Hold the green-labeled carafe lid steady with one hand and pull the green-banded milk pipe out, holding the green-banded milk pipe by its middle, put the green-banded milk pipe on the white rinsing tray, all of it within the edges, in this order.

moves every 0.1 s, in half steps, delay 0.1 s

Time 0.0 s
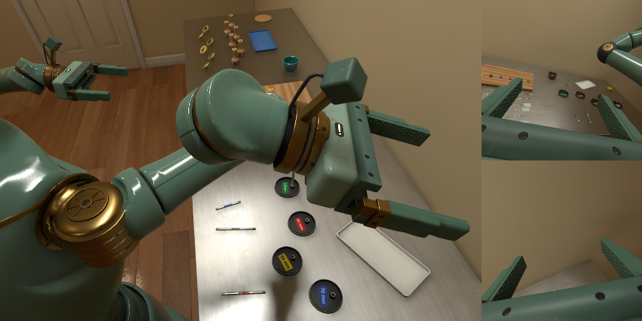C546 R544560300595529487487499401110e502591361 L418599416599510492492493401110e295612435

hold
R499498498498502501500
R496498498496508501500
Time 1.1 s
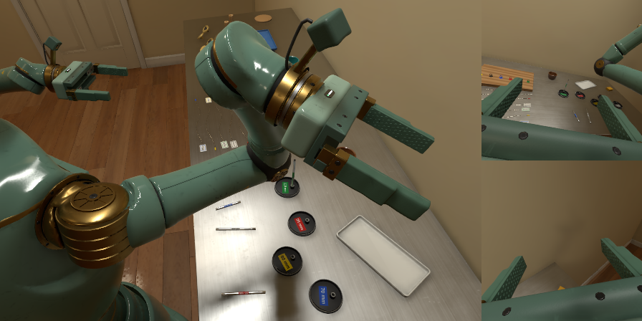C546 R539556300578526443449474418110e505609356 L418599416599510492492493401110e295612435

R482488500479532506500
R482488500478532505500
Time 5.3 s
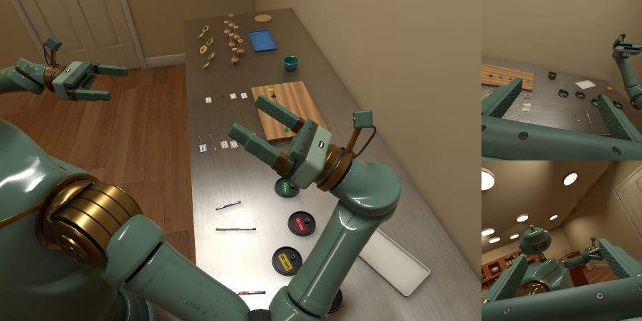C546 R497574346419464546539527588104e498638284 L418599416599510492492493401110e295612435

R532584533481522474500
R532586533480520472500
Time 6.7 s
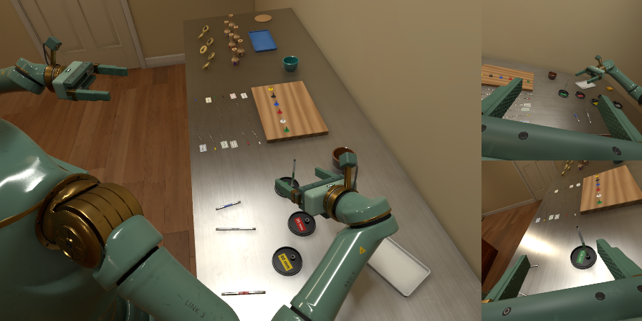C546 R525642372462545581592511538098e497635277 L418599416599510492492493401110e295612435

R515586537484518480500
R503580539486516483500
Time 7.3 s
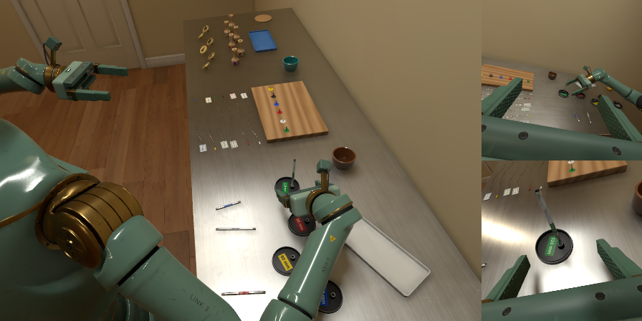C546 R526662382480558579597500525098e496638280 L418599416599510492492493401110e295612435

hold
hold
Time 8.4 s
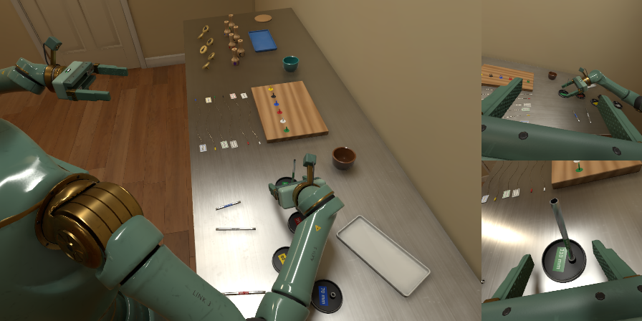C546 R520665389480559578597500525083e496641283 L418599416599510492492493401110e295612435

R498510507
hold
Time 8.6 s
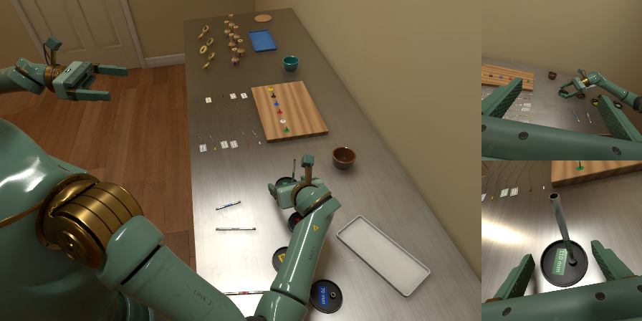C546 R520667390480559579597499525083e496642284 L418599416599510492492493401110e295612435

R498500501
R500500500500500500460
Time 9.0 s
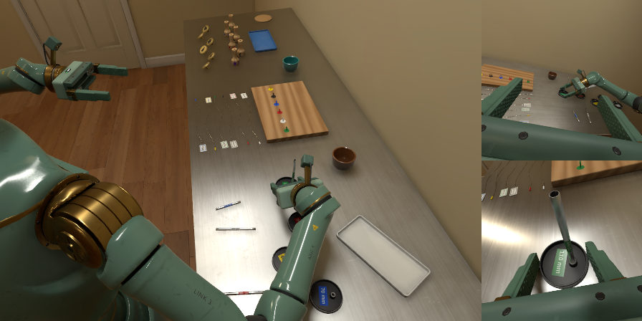C546 R520667390480559579597499525067e496642284 L418599416599510492492493401110e295612435

R499498498500500500490
R500498500500500500490
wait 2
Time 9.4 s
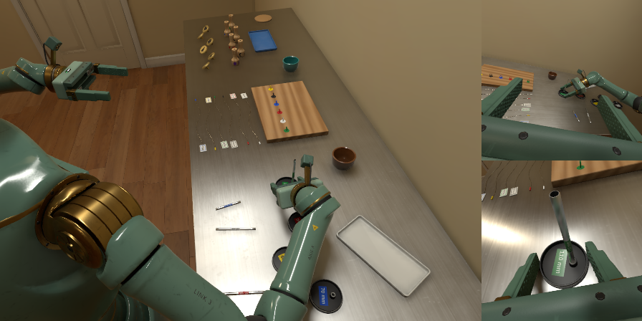C546 R520667390480559579597499525067e496642284 L418599416599510492492493401110e295612435

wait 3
R499490498 L512508496501500502500
R499478498 L528520490502500506500
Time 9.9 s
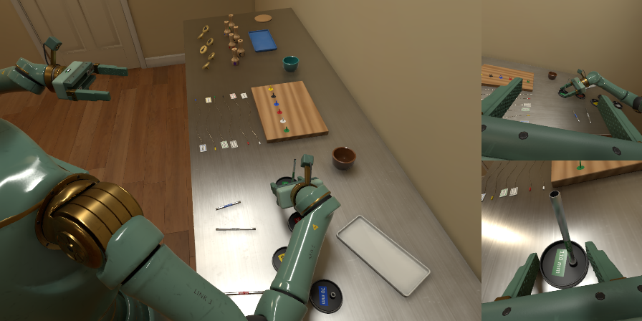C546 R520666390480559579597500525067e496641284 L418599416599510492493493401110e296612436

R497458500 L553538485502502512500
R491444502500496500500 L570554482501502514495
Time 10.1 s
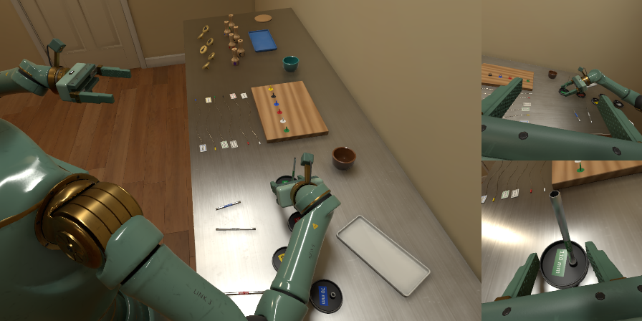C546 R520663390480559579597499525067e497640283 L422602414599513492492494400110e303615438

R469452510500486500500 L580562478504500515500
R444468520501478502500 L583564476505500516500
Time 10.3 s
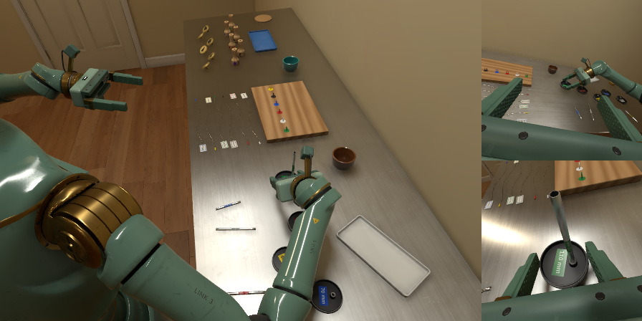C546 R518657391479559578596499527067e499637284 L431609412598518491492494401105e314619440

R429484524501472502500 L587564473504502517500
R427496524500470500500e511502527 L586564476504502517497e604524498
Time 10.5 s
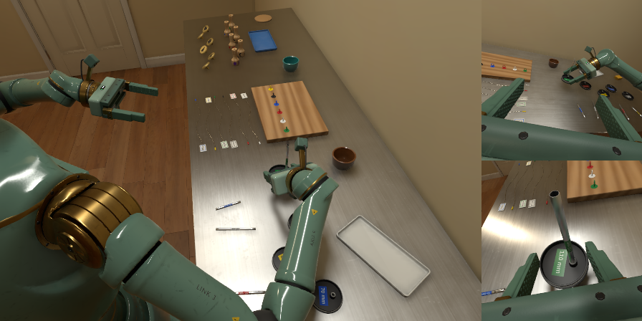C546 R511654393471559576593500536067e501636286 L440616410596525491492496400105e325622441

R427504521500470500500 L586566476505500519500
R433512519501474502500 L583566476505500519500
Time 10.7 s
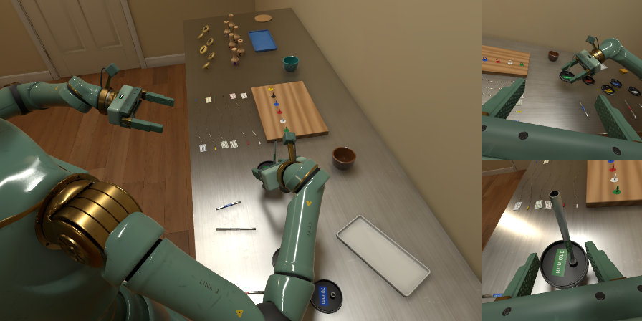C546 R503655396463559572589499546067e502636289 L450623407595531490491496400102e336624440

R452528514501480502500 L585566475504502517500
R475540507 L583564476504502517496
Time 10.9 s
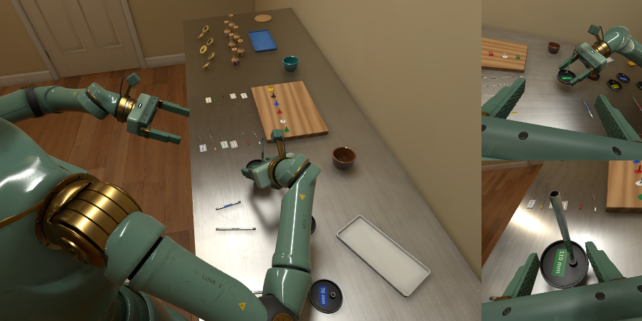C546 R496657398456559568584500554067e502638292 L459630404592538491491498400102e347625439

R490542503500496500500 L582562477504500517500e588506469
R497538500 L576558476504500515500
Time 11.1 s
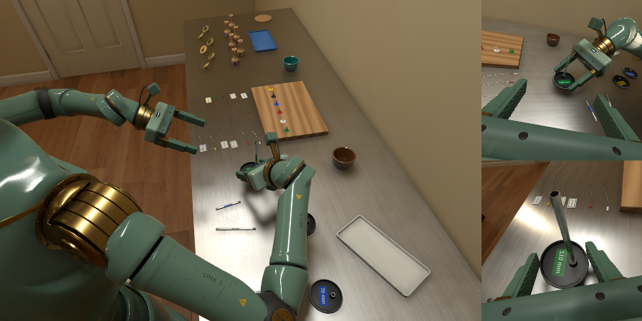C546 R495661399455558567583500556067e501640292 L469637402589544490490499401098e356625436

R499528498 L556544483503500510500
R499518498 L534528491502500509500
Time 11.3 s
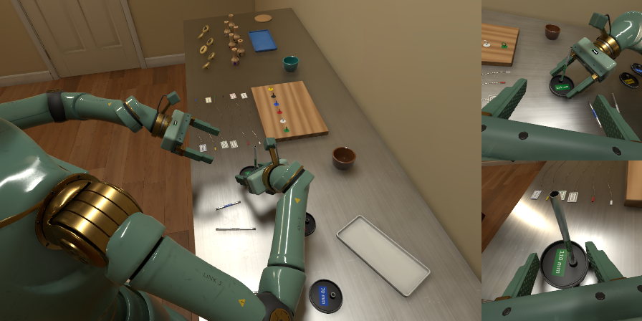C546 R495665399454559567582500557067e500641292 L477643399587548491490499401098e363626432

L516512497
hold
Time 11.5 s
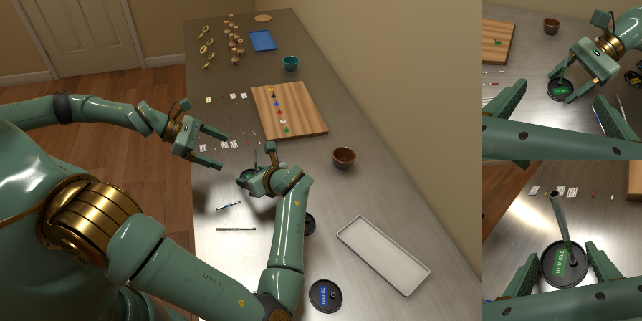C546 R495667399454559567582500557067e500641292 L480646398586551491490500401098e366625431

hold
hold
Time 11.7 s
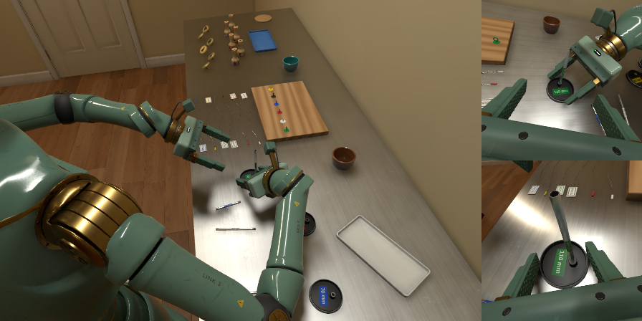C546 R495667399454559567582500557067e500641292 L480646399586551491490500401098e366625431

hold
R499500498500500500519
hold
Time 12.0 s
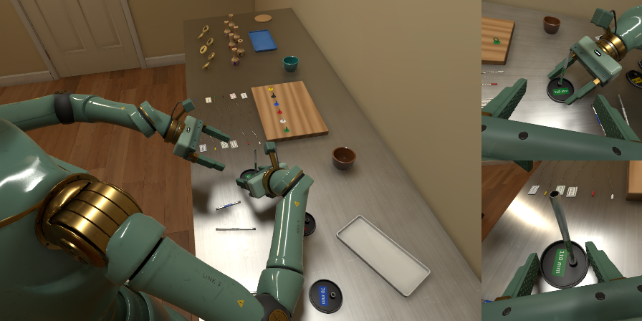C546 R495667398454559567582500557073e500641292 L480646399586551491490500401098e366625431

hold
hold
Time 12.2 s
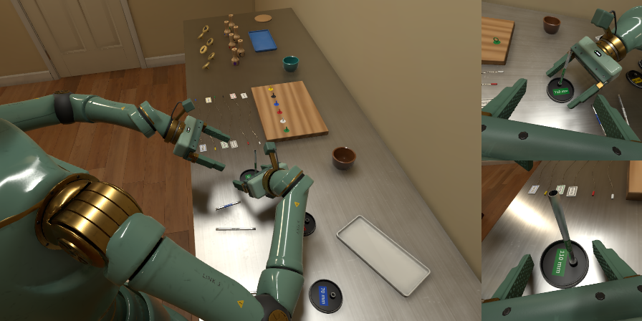C546 R494667398454559567582500557086e500641292 L480646399586551491490500401098e366625431

R500498500
R502492499 L504506499
R503482495500500500495 L512514498
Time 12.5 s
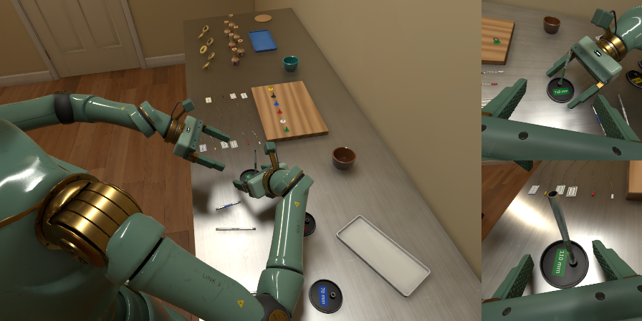C546 R495666398454559567582500557086e500641292 L480646399586551491490500400098e366625431

R508468488501504502500 L522526495501500502500
R515456480503508500484 L529538494
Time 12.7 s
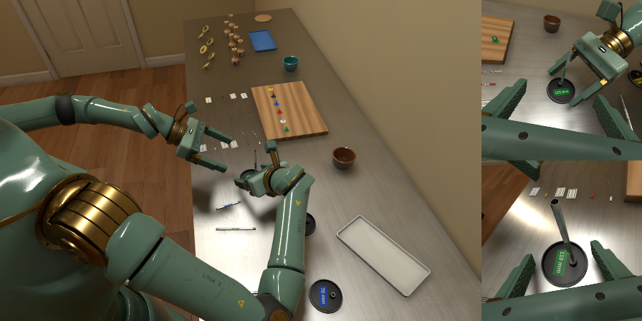C546 R495663397455558568583500556081e501639291 L483649398585551491490500401098e368626430

R524452473504516502500e491492464 L532544495501500504500
R530456470505522503494e480502460 L530542496
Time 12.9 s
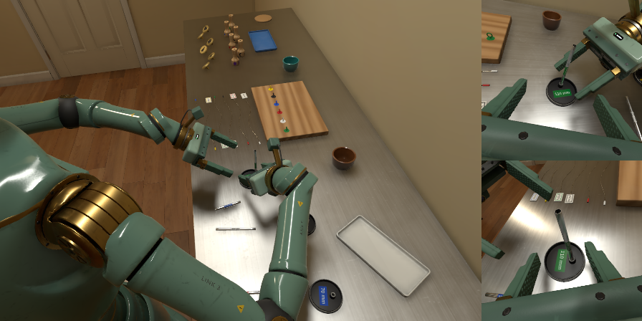C546 R498658394459557571586499551065e500638287 L486654398585553491490500401098e371627427

R525468474505520503500 L523530497
R517480483504514502500 L514518499
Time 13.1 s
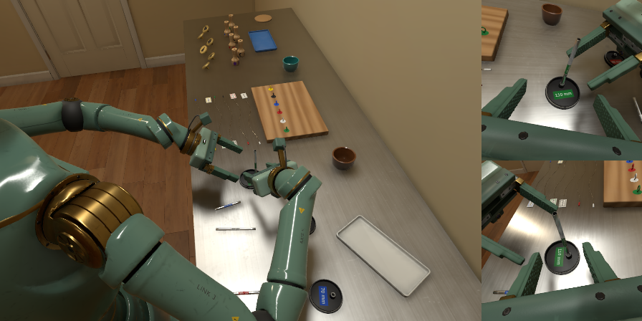C546 R501654391464555575590500544059e498638283 L489658397584553491490500401098e374628425

R509490492 L506508501501500502500
L502502499
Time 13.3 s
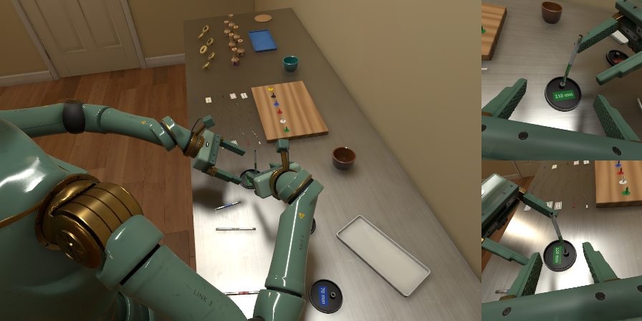C546 R502653390466554577591500541059e497638282 L490659398584554491490500401098e374628424

L499500498500500500500
hold
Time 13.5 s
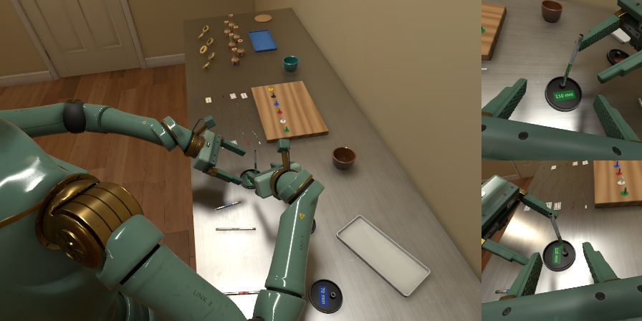C546 R502653390466554577591500541059e497638282 L490659397584554492490500401098e374628424

L500498500
hold
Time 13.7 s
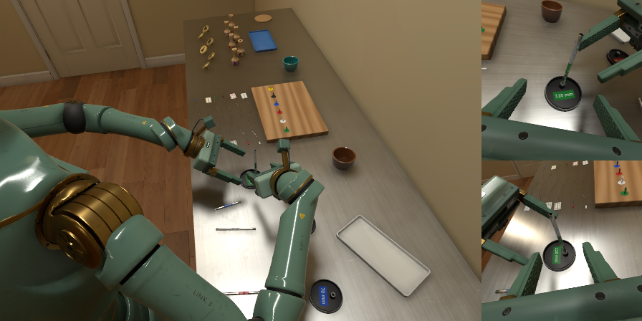C546 R502653390466554577591500541059e497638282 L490659397584554491490500401098e374628424

R497498500
hold
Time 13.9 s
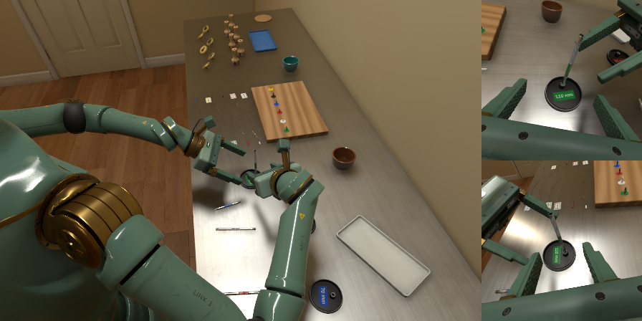C546 R502653391466554577591500541059e497638282 L490659397584554491490500401098e375628424

hold
hold
R498500504500500500495 L503504497500500500497
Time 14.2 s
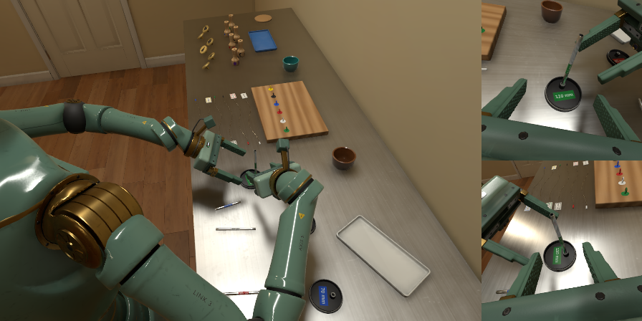C546 R502653391466554577591500541059e497638282 L490659397584554491490500401098e375628424

R495504509500500500482 L507508496500500500492
R493508516 L515516493
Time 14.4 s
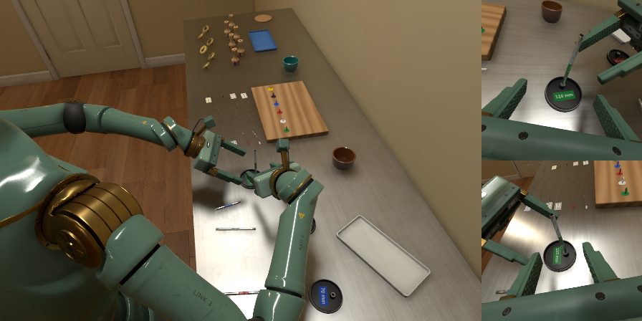C546 R502653391466554577591500541042e497639283 L491660397584554491490500401090e375628423

R489510522500500500486 L521524491500500500495
R488512523 L524526488
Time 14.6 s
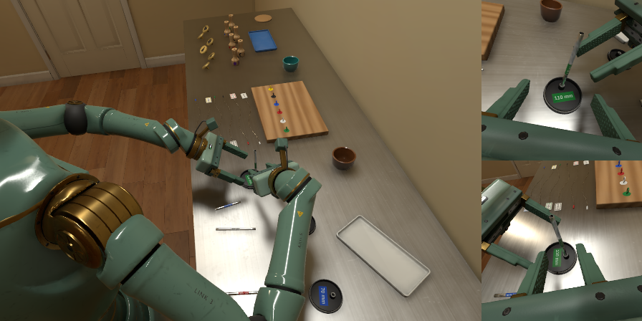C546 R501654393466554576591500541028e498639284 L493662396584554491490500401085e377629421

R488512523500502500495 L524526491
R491508518 L518518493
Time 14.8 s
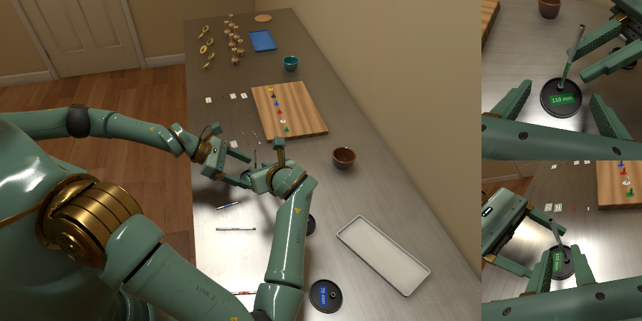C546 R500656396466555576591500541022e498640286 L496665395584554491490500401085e380630419

R495504509 L511510494
R498502504
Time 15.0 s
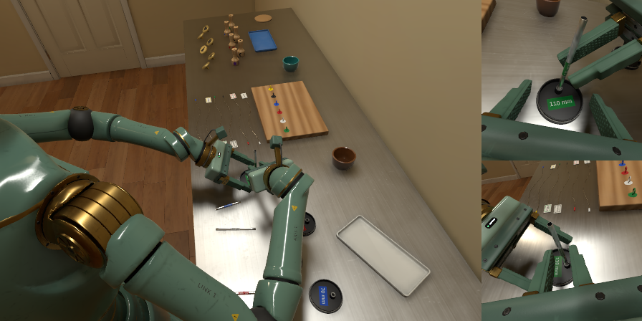C546 R499657398466554577591500541022e498641287 L498667395584554491490500401085e381630417

R498500501 L499502498500500500497
hold
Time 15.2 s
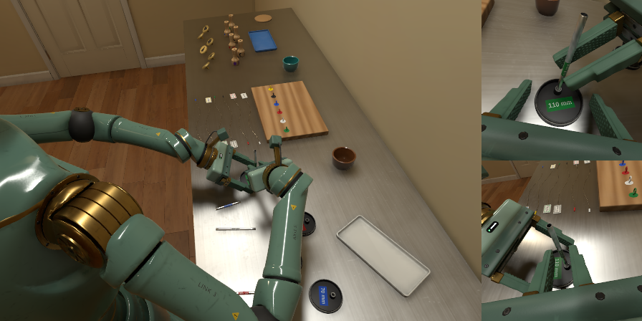C546 R499657398466555577591500541022e498641287 L498667394584554491490500401085e381630417

L500498500500500500460
L500498500500500500460
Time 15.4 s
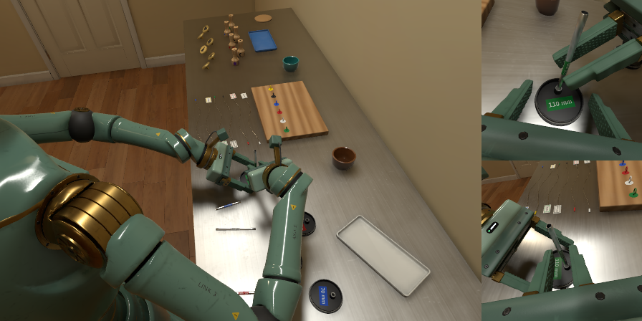C546 R499657398466554577591500541022e498641287 L498667394584554491490500401070e381630417

L499498498500500500490
L499500498500500500490
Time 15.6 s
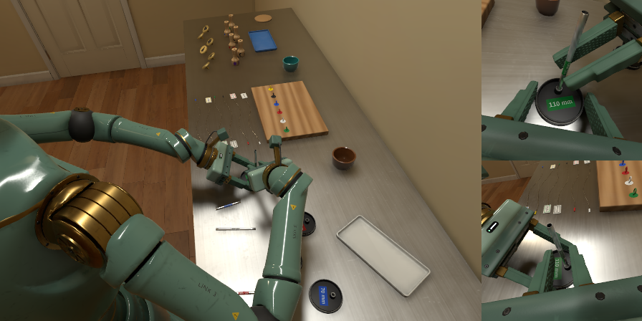C546 R499657398466554577591500541022e498641287 L498667394584554491490500401068e381630417

L500500500500500500490
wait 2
R500500500500500500478 L499498498
